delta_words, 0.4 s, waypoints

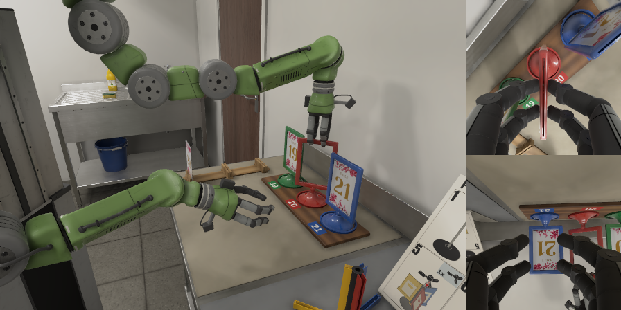R 67 421 627, 87 41 28, -31 0 95, 33, tips 18 -24 146, 18 25 147, -18 24 147, -18 -24 146. L 255 318 836, 0 100 0, -44 0 -90, 3, tips 18 9 145, 18 -10 145, -18 -9 146, -18 10 146. Base. Camera 541, -1 40 92, 100 2 0

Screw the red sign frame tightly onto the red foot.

R right 0 tipaway 0 close 1t500500499i500500500m500500500r500501500 L down 3 cw 53 close 3t500480489i500528484m500530482r500471483 B500500500
